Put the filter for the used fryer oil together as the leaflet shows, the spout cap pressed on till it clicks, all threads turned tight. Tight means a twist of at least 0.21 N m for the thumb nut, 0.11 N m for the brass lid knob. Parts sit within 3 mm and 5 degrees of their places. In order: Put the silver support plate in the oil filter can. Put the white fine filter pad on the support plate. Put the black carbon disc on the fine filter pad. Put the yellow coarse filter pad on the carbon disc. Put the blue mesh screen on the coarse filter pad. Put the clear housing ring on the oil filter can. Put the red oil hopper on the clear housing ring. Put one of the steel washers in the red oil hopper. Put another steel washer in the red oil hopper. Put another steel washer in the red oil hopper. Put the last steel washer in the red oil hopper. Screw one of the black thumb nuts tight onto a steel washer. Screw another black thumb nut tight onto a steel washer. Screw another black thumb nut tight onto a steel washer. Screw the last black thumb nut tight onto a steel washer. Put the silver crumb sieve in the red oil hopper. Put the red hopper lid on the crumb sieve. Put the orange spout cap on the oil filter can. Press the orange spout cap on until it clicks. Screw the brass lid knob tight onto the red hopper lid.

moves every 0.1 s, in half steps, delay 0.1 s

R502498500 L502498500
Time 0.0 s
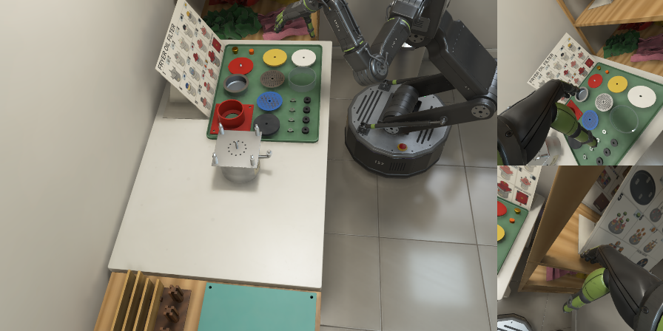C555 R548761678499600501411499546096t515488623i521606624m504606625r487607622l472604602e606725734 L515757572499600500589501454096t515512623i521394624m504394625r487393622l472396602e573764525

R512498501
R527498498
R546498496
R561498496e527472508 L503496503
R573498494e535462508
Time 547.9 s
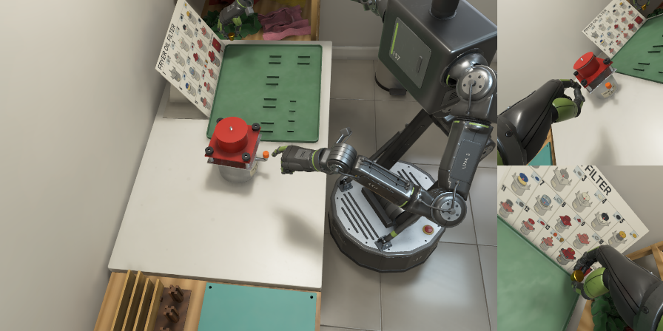C555 R452794616499600500400500494021t515530624i524565625m506565625r490543556l478542551e552750623 L502778444473595515583531454000t533422595i529391622m505460564r490462558l478463555e601766399

R507452382499462498500t501512496 L410492551518528527500
R507462381498462500500 L420494543517524524500
R507468381498464500500 L439500535514518518500
R507472381498464500500t502513496i498492498m499494498 L461506526510512511500
R508472379500464500500t502514496 L480508514
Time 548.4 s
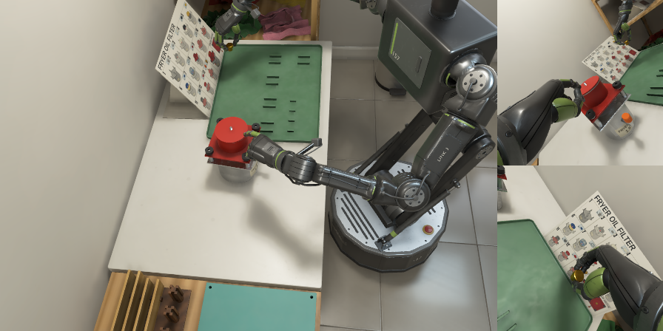C555 R453783588500600500407500463020t515530623i524565625m507566625r490543556l478542551e545748620 L479777457460584536563554444000t533422595i529391622m505460564r490462558l478463555e583768413

R508472379500464500500t502515496i498491498m500493498 L495504505
R508472379498464500500 L500500500
R508472379498464500500 L502500499
R505474380498464501500 L502500500
R505474380498464501500t501513497m500494498
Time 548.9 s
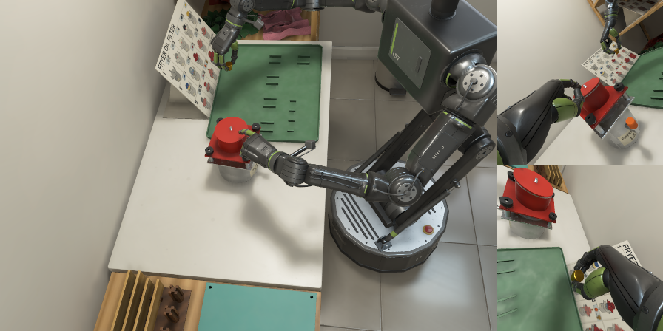C555 R454775551500600501428501431020t515530624i523565626m506565625r490543556l478542551e531752606 L475779460459582540559557443000t533422595i529391622m505460564r490462558l478463555e580768416

R506474378500464500500t501512497i499492498
R507474381500464500500i499493498m500495498 L504498499
R507472381498464500500t501511497
R505472380498464500500t501510497i499494498m499496498
R506474378500464502500
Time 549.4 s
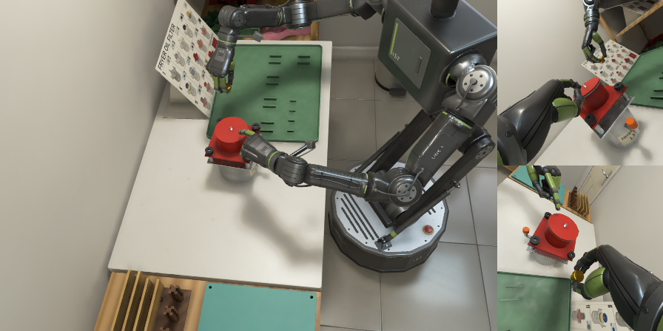C555 R455769518500600500456500410020t515529624i524565626m507565625r490543556l478542551e516753583 L474779460459582539559557443000t533422595i529391622m505460564r490462558l478463555e580768416

R507474381500464502500m500497499
R507474389498466500500
R506478403498472500500t501512497i499493498m500496499
R505490427500478502500m500495498
R505502454500486502500
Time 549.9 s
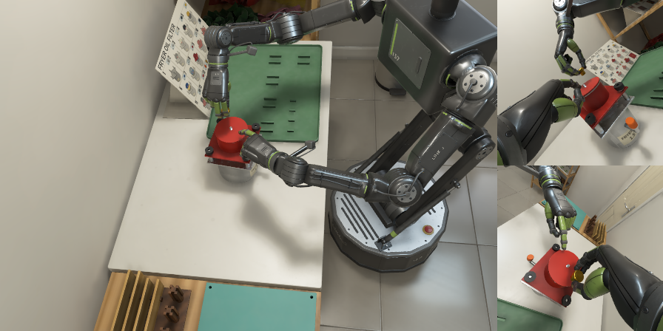C555 R456763487500600500487500401020t515530624i524564625m506565625r490543556l478542551e508745557 L475779460459582539559557443000t533422595i529391622m505460564r490462558l478463555e580768416

R503508480
R503506497
R501504502
hold
hold
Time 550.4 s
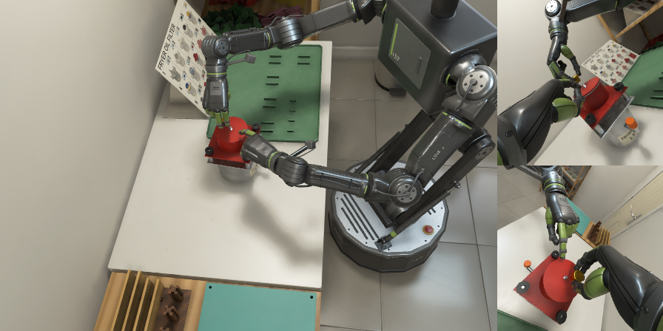C555 R456764481500600500493500400020t515530624i524564625m506565625r490543556l478542551e508743551 L475779460459582540559557443000t533422595i529391622m505460564r490462558l478463555e580768416

hold
hold
R504498501
R504498501500498500500
L501496502
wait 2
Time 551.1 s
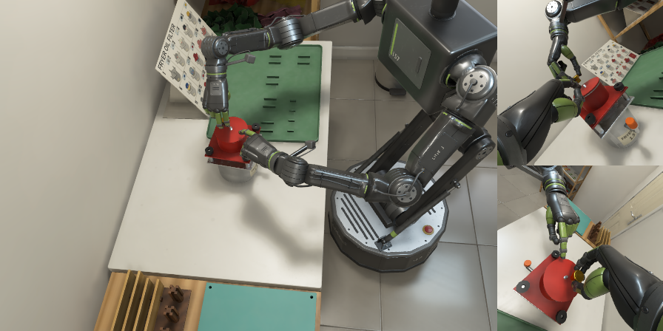C555 R456765481500600500494500400020t515530624i524564625m506565625r490543556l478542551e508743551 L475779460459582540559557443000t533422595i529391622m505460564r490462558l478463555e580768416

hold
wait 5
R510500500
R516504502498500500500
R518506502
R516504502498500500500
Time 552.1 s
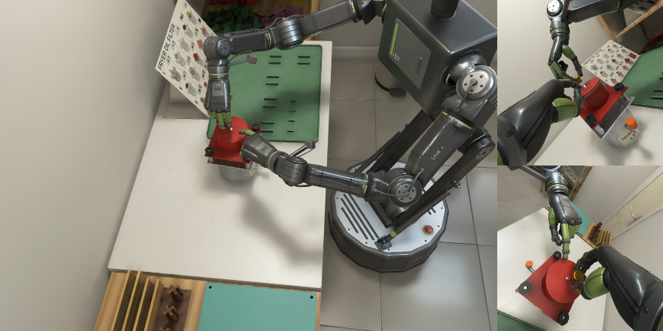C555 R458765481500600499494499400020t515530624i524564625m506565625r490543556l478542551e508745552 L474779460459582540559557443000t533422595i529391622m505460564r490462558l478463555e580768416

R510504500
R504504501
R502504500
R504502501
R504502499
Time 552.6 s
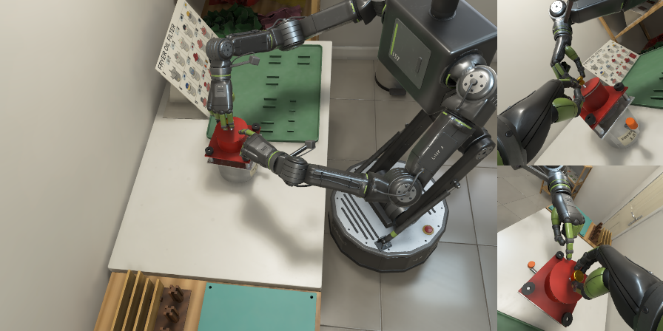C555 R459767481500600499494499400020t515530624i524564625m506565625r490543556l478542551e509747553 L474779460459582540559557443000t533422595i529391622m505460564r490462558l478463555e580768416

R502502500
R502502500
R504502501
R504504499
R502506499502502500500
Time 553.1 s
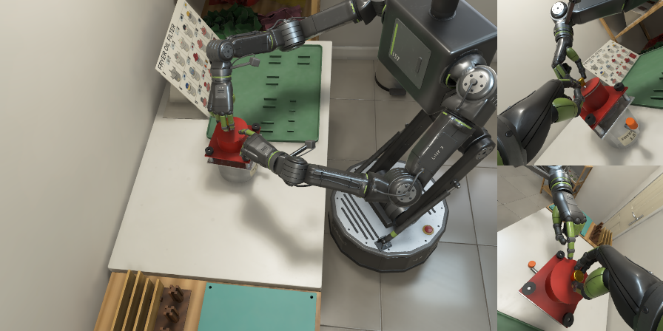C555 R459769481500600499494499400020t515530624i524564625m506565625r490543556l478542551e509748554 L474779460459582540559557443000t533422595i529391622m505460564r490462558l478463555e580768416

R502504499
R504500501502500500500
hold
R502496500
hold
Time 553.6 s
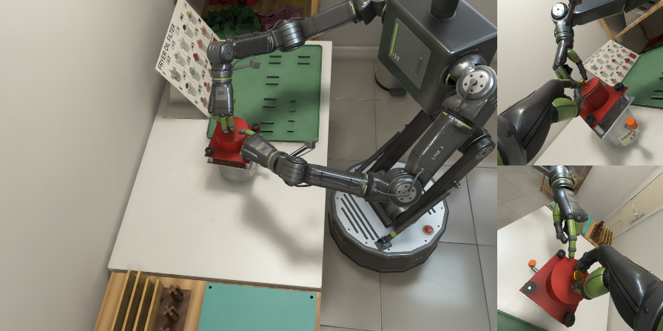C555 R459770481500600500493500400020t515530624i524564625m506565624r490543556l478542551e509748553 L474779460459582540559557443000t533422595i529391622m505460564r490462558l478463555e580768416

hold
hold
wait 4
R504496499500546500500 L501508504
R506498499502590500500 L496520507
R506498501502606500500 L498522510
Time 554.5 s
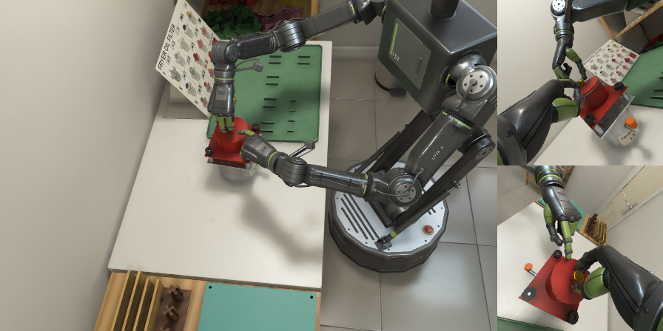C555 R459770481500600500470500404020t514530624i524564625m506565624r490543556l478542551e510750555 L474781460459582540559557443000t533422595i529391622m505460564r490462558l478463555e580768417

R504498499500608500500t502511497i499495499m500496499 L499516506
R503498497500610500500 L500516500500500502500
R503498495500610500500t502509498i499496499m500497499 L502512499
R503498495500610500500t501503499i500499499m500499499 L504508499
R503498497502592500500t500499500i500501500m500501500e504486431
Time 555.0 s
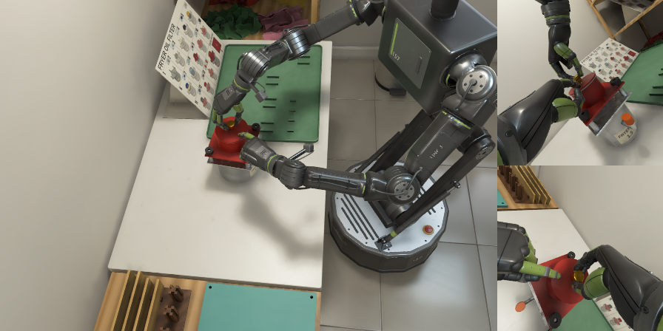C555 R460770480500600499403500475021t514529624i524564625m506566625r490543556l478542551e513756552 L473785461458582540559558443000t533422595i529389621m505460564r490462558l478463555e580770419

R502498499502518500500t500497500i500503500m500503500
R502498500502436500500t501496500i500504500m500503500 Li500503501
R503500507500398498500 Li500504502
R503498507500390498500t500497500m500501500r500499501l500499501 L501500504
R501498504498390500500t500498500i500501500r500499502l500500503 Li500505502
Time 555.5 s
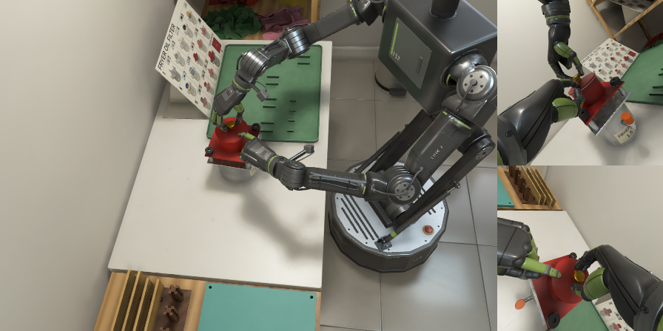C555 R460770480500600501413500451029t514525624i524568625m506570625r490543556l478542551e513755553 L473785461458581540559558443000t533422595i529388621m505460564r490462558l478463555e580770419

R500498502498390500500t501504500i500496500m500496500r500497510l501497508
R500496502498392500500
R498494501498402500500i500496500 Li500505502
R502496500498474500500t500501500i500499500m500501500
R504498499500556500500t500507498i499496499m500497499l500501500
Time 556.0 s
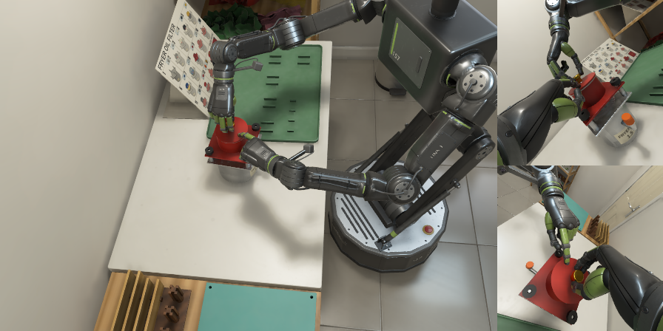C555 R459770481500600500486500401023t515528624i524566625m506566625r490540566l479539559e510748556 L473785461458581540559558444000t533422595i529389621m505460564r490462558l478463555e580770419

R506498499500596500500t502516496i499493498m500493498r500500497l500501498 Li499506502
R504496499500604502500t503521493i498490497m500490496l501500497
R503498497500606500500t503519494r500500497l501501497
R501498496500610500500t502517495m499490497r500500498l501500498
R501498496500612500500t501507498i500496499m500496499r500500499l500501500 Li500506502
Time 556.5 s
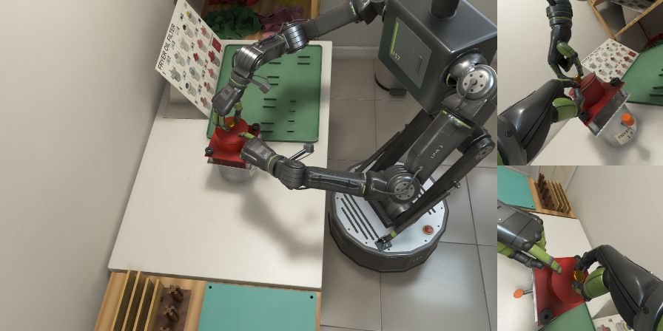C555 R460770481500600500414500449019t515531624i523564625m506566624r490540563l479540556e512754557 L473785462458581540559558444000t533422595i529389621m505460564r490462558l478463555e580770419

R501498496502608500500t500499500i500501500m500501500r500500501l500500502
R502498499502544500500t500497500i500503500m500503500
R504498499502456500500i500504500m500504500e494498534
R503498505500404500500
R503498507500390498500t500498500i500502500m500501500r500500501 Li499507502
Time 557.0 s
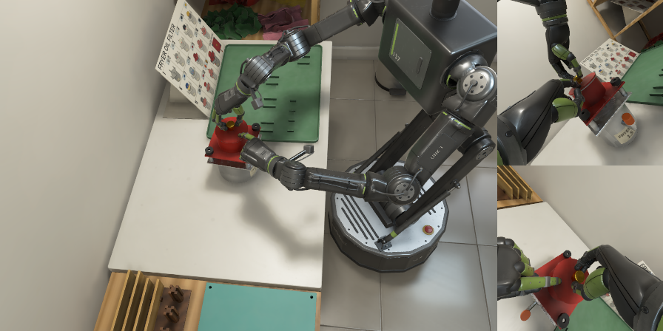C555 R460770480500600500401500486025t514528624i524567625m506569625r490540563l479540558e513754548 L473785461458581540558558444000t533422595i529389621m505460564r490462558l478463555e580770419

R501498504499390498500t500497500i500502500r500500502l500499501
R500496502498392500500t501499500i500500501r500500503l500499502
R500496502498394500500t501503501i500497501m500496501
R500496500498394500500t501503501i500496500m500496500
R500496498496442499500t500503500i500495499m500495500
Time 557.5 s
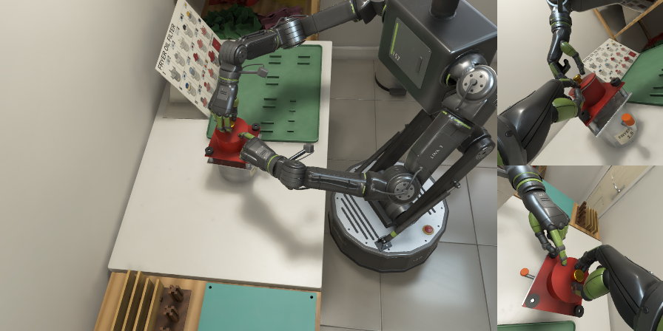C555 R459770481500600501469501405026t515527624i524568626m506568626r490540566l479539560e510750559 L473785461458581540558558444000t533422595i529390621m505460564r490462558l478463555e580770419

R502496499498526500500i500497499m500499499
R504498501500584500500t500507498i499496499m500497499r500501498l500501498
R506498501500602502500t502514496i499494498m500495498r500500497l501500497
R504498499500608502500t503516495i499492498m500492497r500500497l501500497
R503498497500608500500r500500497l501501497
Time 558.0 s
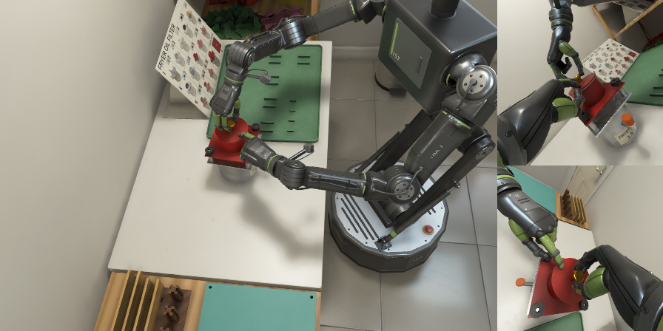C555 R460770481500600500431500427020t515530624i524565625m506566625r490540564l479539558e511752560 L473785462458581540558558444000t533422595i529390621m505460564r490462558l478463555e580770419

R501498496500610500500t501509498i499494499m500495498r500500499l500501499
R501498496500610500500t500501500i499499500m500499500r500500501l500500501
R503498497502594500500t500498500i500502500m500502500
R503498497502552500500t500497500i500504500m500504500
Rl500500501 Li499506503
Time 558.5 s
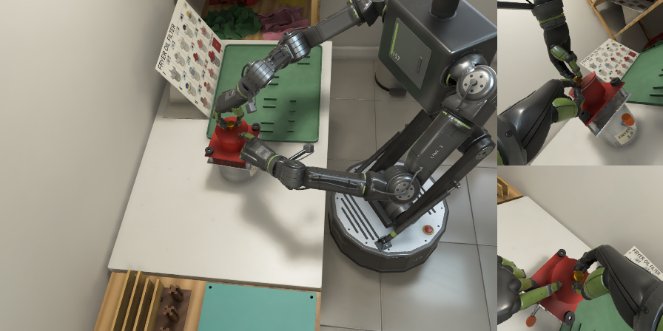C555 R460770480499600499401499511023t514529624i524565625m506568625r490540564l479539557e513753545 L473785461458581540558558444000t533422595i529390621m505460564r490462558l478463555e580770419

Rt500498500
Rt500498500i500502500r500500501
Rt501498500l500500501 Li499506502
Rt501498500r500500502
R501500502l500500501
Li500505502
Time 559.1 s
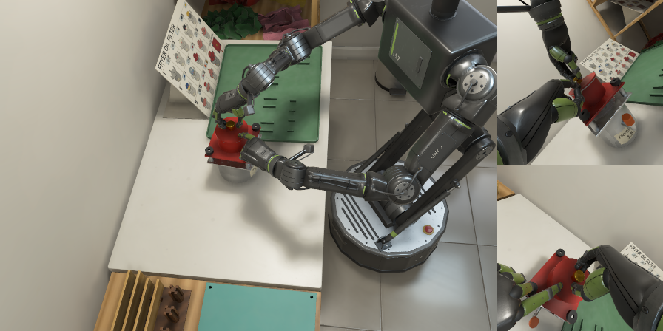C555 R460770480499600500401499513030t515525624i524569625m506570625r490540565l479539559e513752543 L473785461458581540558558444000t533422595i529390622m505460564r490462558l478463555e580770419

R501500502
Rt500499500
Li500506502
R501498502500498500500
R501498502500462498500 Li499506501
R501498502500418498500t500500501
R501498504500396500500
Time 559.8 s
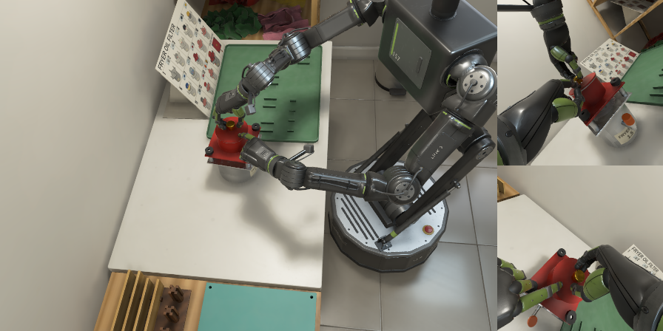C555 R460770480500600500400500502031t515524624i524569625m506570625r490540566l478539559e513753545 L473785461458581540558558444000t533422595i529390621m505460564r490462558l478463555e580770419

R503496505498392500500
R503498505498390500500 Li500507502
R500498502498392500500t500503500i500498500m500498500
R498496501498394500500t500506500i500495500m500496500
R500494500496396499500t500506500m500496500 Li500507503
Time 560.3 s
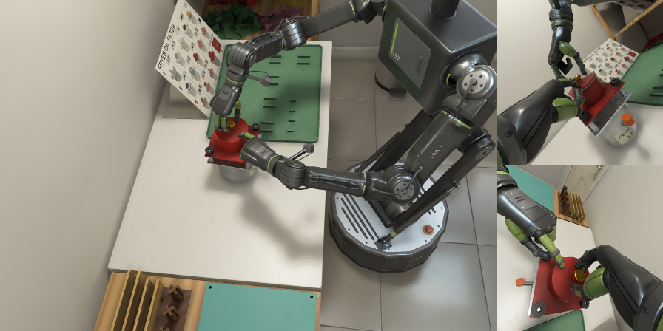C555 R460771481500600501444501417030t515524625i524569625m506570625r490540566l478539559e511751559 L473785462458581540559558444000t533422595i529390621m505460564r490462558l478463555e580770419

R502494499496448501500i500499500m500496500 Li499508503
R504498499500532502500t500502499i499498499m500499500e509522504 Li499507503
R504498501502590500500t501509497i499497499m500498499r500500498l500500499 Li499506502
R504498501500608500500t502513496i499494498m500496498r500500497l501500497
R502498499500610502500t502514496i499493498m500494497
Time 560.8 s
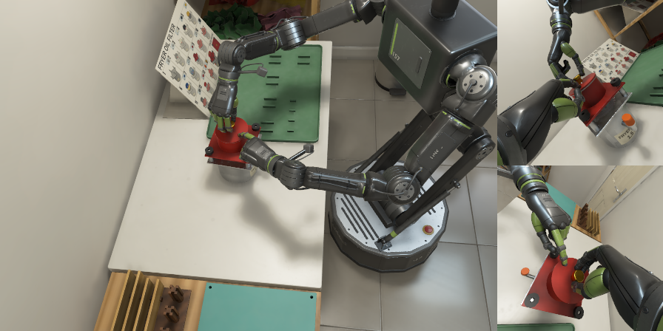C555 R460770481500600501454501411022t514529624i524566625m506567625r490540566l478539559e511752559 L473785461458581540558558444000t533422595i529390621m505460564r490462558l478463555e580770419

R503498497500610500500t502514496i499492498m500492497r500500497
R501498496500612500500t501507498i499496499m500496499r500500499
R501498496502610500500t500499500i500501500m500500501r500500501l499500501
R502498499502560500500t500498500i500503500m500503500r500500502
R502498499502474500500t500497500i500504500m500504500e495496521
